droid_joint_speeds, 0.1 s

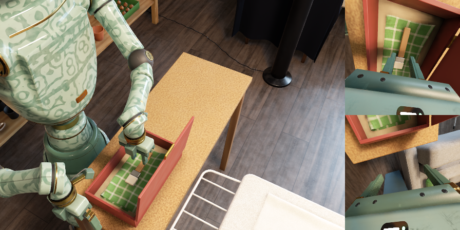R joints 13 29 2 118 155 143 47, 414 -350 124, 21 -1 -98, 98 -1 21, 110. L joints 52 -5 -66 75 81 -122 18, 429 -69 74, 4 -1 -100, 100 0 4, 36. Torso joints 378. Base. Camera 821 -558 1067, -30 56 -77, 88 48 1

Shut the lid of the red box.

[0.00, 0.00, 0.00, 0.01, 0.00, 0.00, 0.00, 0.00, 0.41, -0.05, 0.11, 0.20, 0.62, -0.57, 0.52, 0.64, 0.000, 0.000, 0.000, 0.00]
